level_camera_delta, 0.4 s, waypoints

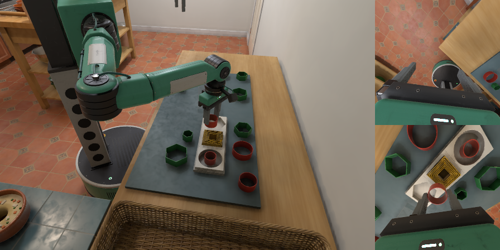R 92 543 660, -1 100 -1, -71 -1 -71, 49. L -49 368 1557, 0 100 0, 39 0 -92, 110. Base. Camera 1448, 0 66 75, 100 0 0

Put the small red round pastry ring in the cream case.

R491508384499500500494 L500500500 B500500500
